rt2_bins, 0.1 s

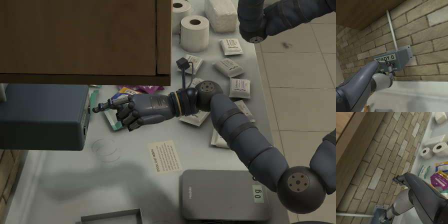R 584 -128 1357, 80 60 -1, 57 -77 -30, 96, tips 15 -12 123, 21 106 124, 4 106 125, -13 107 122, -28 104 102. L 700 156 1120, 74 -8 -67, -62 -48 -63, 0, tips 33 -78 95, 29 -110 121, 5 -41 64, -10 -37 59, -22 -38 55. Camera 565 1100 1917, 1 -77 -63, -100 -2 1

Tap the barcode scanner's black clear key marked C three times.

0 128 128 128 128 128 128 0 128 128 128 128 128 128 128 128 128 128 128 128 128 128 128 130 128 128 128 128 128 255 128 128 128 128 128 128 128 128 128 128 128 128 128 128 128
